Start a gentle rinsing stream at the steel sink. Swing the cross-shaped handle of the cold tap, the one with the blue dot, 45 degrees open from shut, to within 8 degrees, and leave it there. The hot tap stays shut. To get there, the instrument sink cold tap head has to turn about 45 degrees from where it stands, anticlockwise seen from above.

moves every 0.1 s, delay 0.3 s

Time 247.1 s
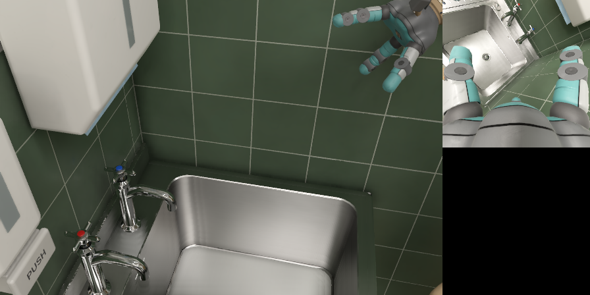C540 R564596423421558481471492595133t500420620i570540620m430540620e640524341

hold
R494503497501502500500t500504500i497498500m503498500
R484508493502504500500t500507500i494496500m506496500
R473514489503507499500t500510500i491495500m509495500
R463519486503510498500t500511499i491495499m509495499
R458521484504512498500t500511499i491495499m509495499
R456522484505512499500t500511499i491495499m509495499
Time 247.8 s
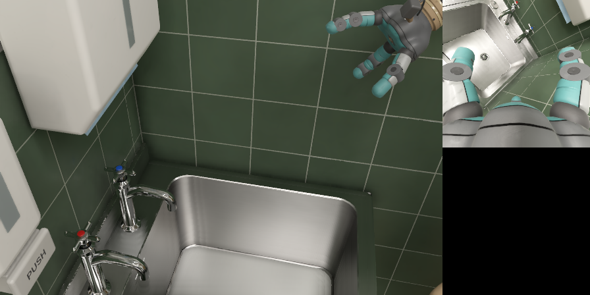C540 R557599421420559487476490597126t500426620i563537620m437537620e640524339

R456522485504512499500t500511500i491495500m509495500
R456521486504512499500t500511500i490494500m510494500
R456521486504512498500t500512500i489494500m511494500
R455521486504511498500t500512500i490494500m510494500
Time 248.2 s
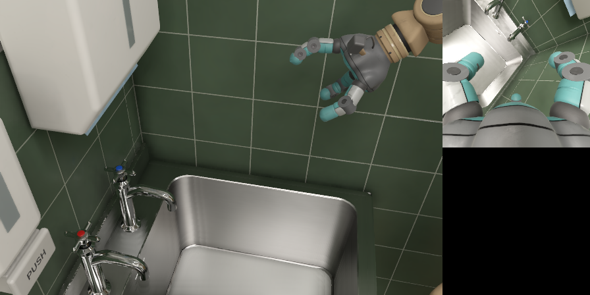C540 R536610414421561507496484599098t500441619i552530619m448530619e640524342

R454522488504511498500t500511500i490494500m510494500
R454522489504512498500t500503500i496498500m504498500
R454521490503512498500t500509498i487493497m513493497
R454520490503512498500t500502500i499499500m501499500
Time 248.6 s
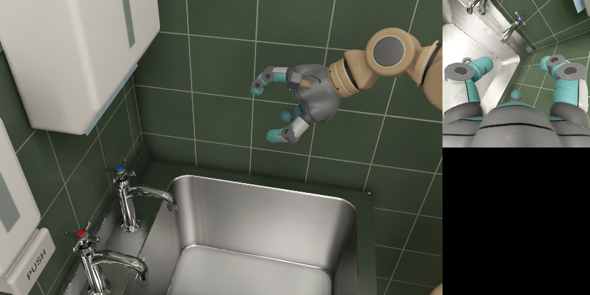C540 R519618409425563521510478597075t500453619i542524620m458524620e629525350

R453520492503511497500t500501500i498499500m502499500
R453520494503511497500t500507499i491495498m509495498
R453520496503512498500t500500501i500500501m500500501
R453519497503512498500t500503500i495497499m505497499
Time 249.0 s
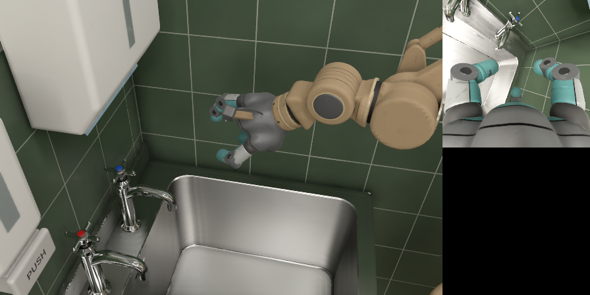C540 R499628405433564537526473593064t500458619i537521619m463521619e610529355

R453518500503511497500t500497501i504502501m496502501
R453517503503511497500
R454516506503511497500
R457514508502510497500
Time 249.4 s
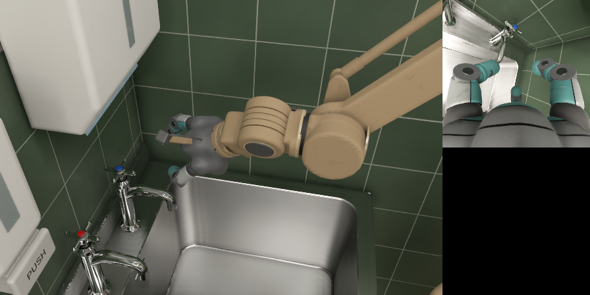C540 R478636404443564551540467586057t500460619i533519619m467519619e589540356

R464511509502509498500
R473508509502507499500
R484504506501504499500
R494501502
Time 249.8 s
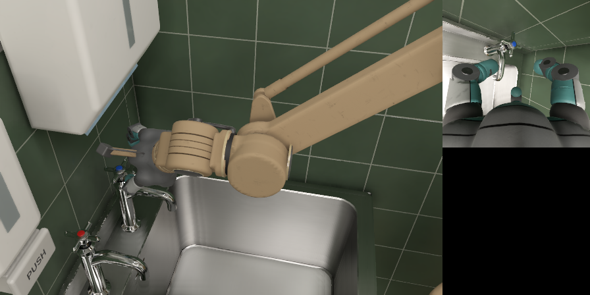C540 R459643408454564561551463577063t500458620i536521619m464521619e572554357

hold
R501499500
hold
R497502504
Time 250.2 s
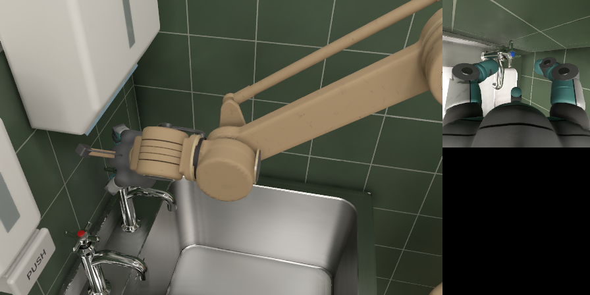C540 R455644409457564564554461575063t500458620i536521619m464521619e569558357

R493506510
R489511515
R486514518
R485515519
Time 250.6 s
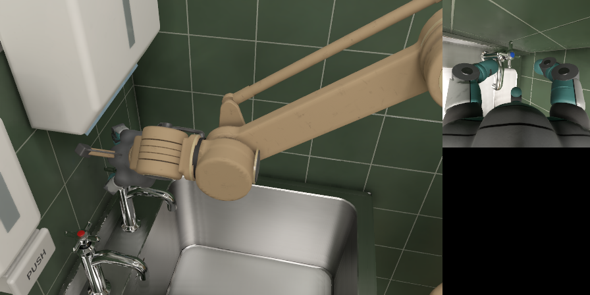C540 R453645411457564564554461575063t500458620i536521619m464521619e567560358

R486516518
R489517516
R491515513
R494512509
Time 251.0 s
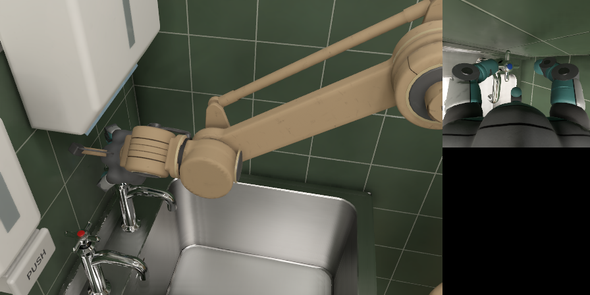C540 R447652419457564564554461575063t500458620i536521619m464521619e562570362

R497509505
R499505502
hold
hold
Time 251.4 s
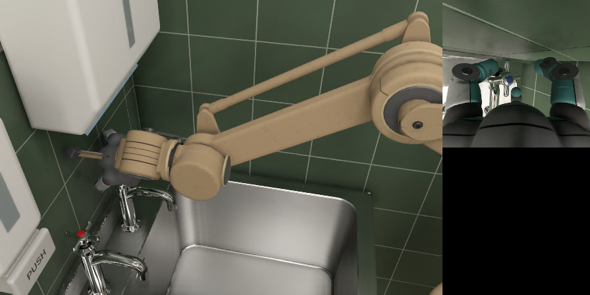C540 R444658424457564564554461575063t500458620i536521619m464521619e559576365

R500499500
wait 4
R500500500t500502500i498499500m502499500
R500502500t500506500i495497500m505497500
R501502500t500509500i493496500m507496500
R501502500t500511500i491495500m509495500
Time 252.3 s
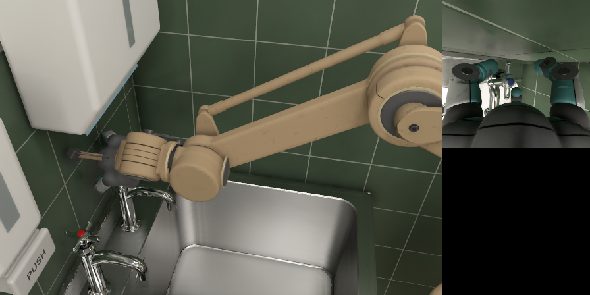C540 R444658424457564564554461575063t500458620i536521619m464521619e559577365

Rt500511500i490494500m510494500
R500501500t500512500i490494500m510494500
R500501500500497500500t500511500i489494500m511494500
R500500500500494500500t500506500i491495502m509495502
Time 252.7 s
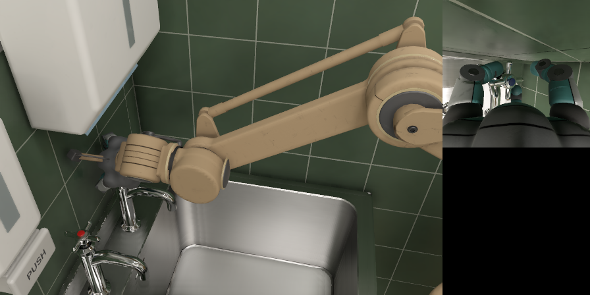C540 R444659424457564564554461575043t500469620i528516620m472516620e559577365

R500500500500489500500t500505499i495497499m500500499
R500501501500484500500t500506497i493496498m508495495
R499501501500481500500t500507496i495497494m510494493
R500500501500481500500i496498496
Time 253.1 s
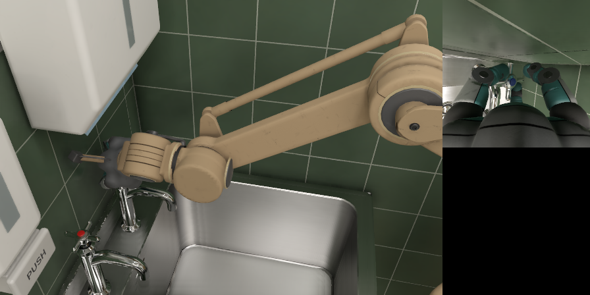C540 R444659423452564560547461579028t500476621i519511622m476514623e560576366

R500500501500481500500
R500500501500480501500i499499499m512493494
R500500501500480501500t500505497i498499499m513493493
R499500501500481500500t500506497i498499498m513492492
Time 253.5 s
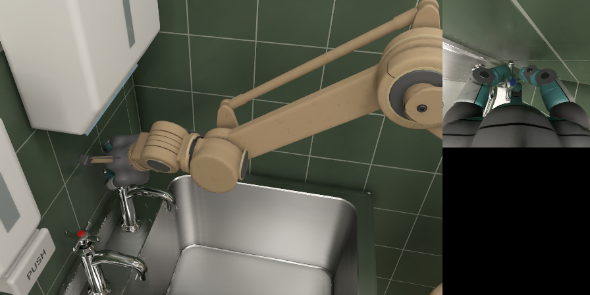C540 R444659423439565545525461589023t500479619i514508616m475514621e563572369

R499500501500481500500
R499500500500481501500t500507496i497498498m515492491
R499500501501483501500
R499499501501486501500t500508496i497498498m516491490
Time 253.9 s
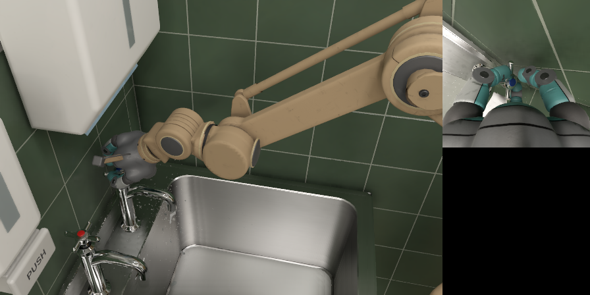C540 R444660423428565524497462593021t500479619i512507615m476514621e565571374

Rt500509495i497498498m517490489
hold
R499499501501498500500t500510494i498499497m519490487
hold
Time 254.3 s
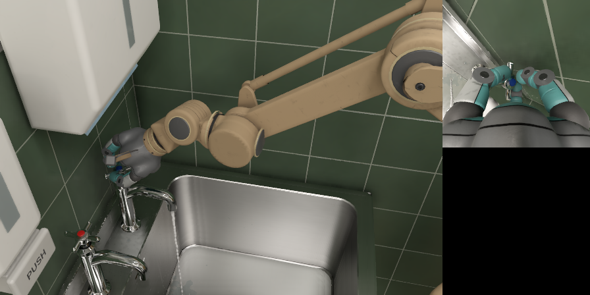C540 R444660423425564514484462591019t500479619i509505613m476514621e566571377

hold
Rt500508496m515492491
R499498501t500503499i500500501m505497498
R499497501t500499500i501500501m499500500
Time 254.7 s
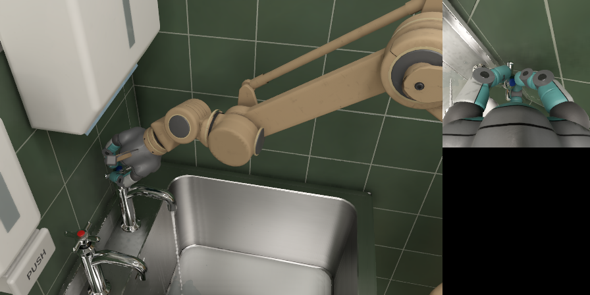C540 R444660423425565513484462591017t500479619i507504611m476514621e566571377

R499496501i501501501
R500493500t500499499
R504490500t500499499i502501500m499500499
R511484498t500497500i504502501m497501500
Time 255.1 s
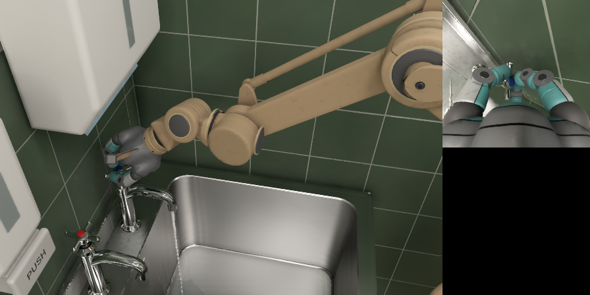C540 R444659423425565513483462591020t500478620i508505611m475515622e566571377

R518479497t500493500i511506504m495503499
R528475495t500490501i516509507m494504499
R537473494t500488501i519511507m493504499
R543474493t500487500i518511505m491505499
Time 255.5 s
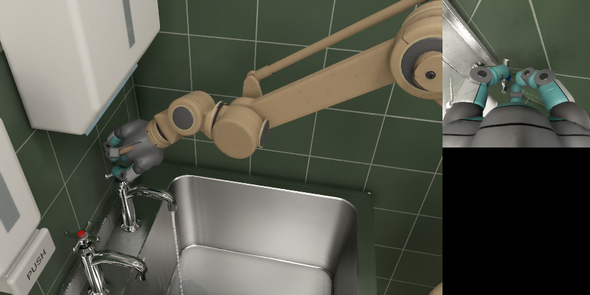C540 R448652423425564513483461591025t500475619i511507612m473516621e570564376

R544477493t500487500i517510503m490506500
R537483493t500488500i515509502m489506500
R528488495t500488500i514508501m489506500
R516494498t500488500i513507500m489506500
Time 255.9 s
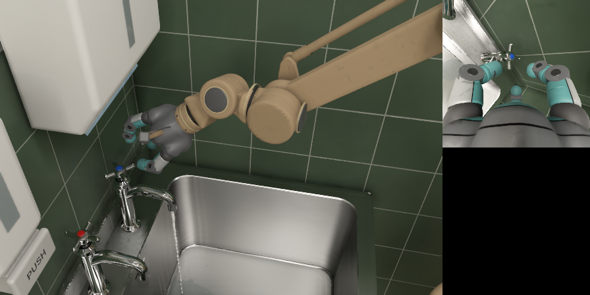C540 R465641420424564513483461591056t500461620i531518619m465520620e583549373

Rt500491500
R500500500m496502500
hold
Ri502501500
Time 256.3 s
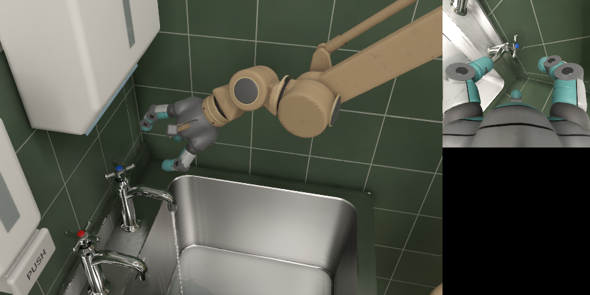C540 R473638418424564513483461591084t500447620i545526620m454527620e588544371

hold
hold
hold
hold
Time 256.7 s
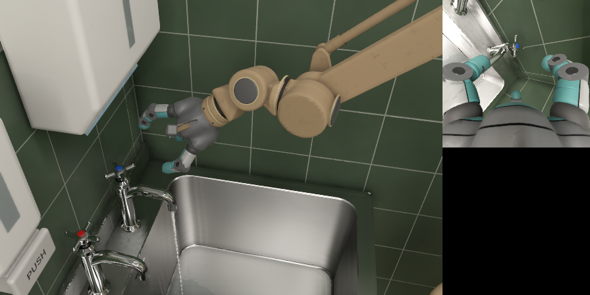C540 R473638418425564513483461591089t500445620i547527620m452527620e588544371

hold
hold
hold
hold
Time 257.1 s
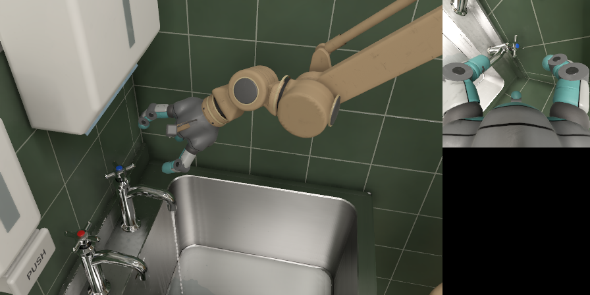C540 R473638418425564513483461591089t500445620i548528620m452527620e588544371

hold
hold
hold
hold
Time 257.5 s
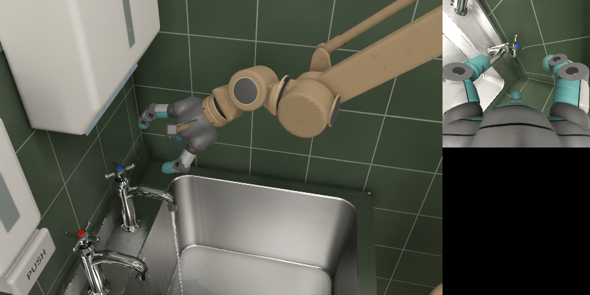C540 R473638418425564513483461591089t500445620i548528620m452527620e588544371

hold
hold
hold
hold
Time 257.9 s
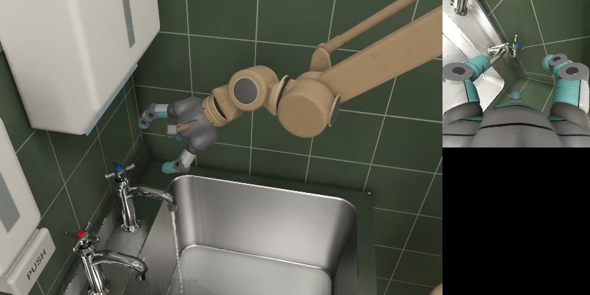C540 R473638418425564513483461591089t500445620i548528620m452527620e588544371

done
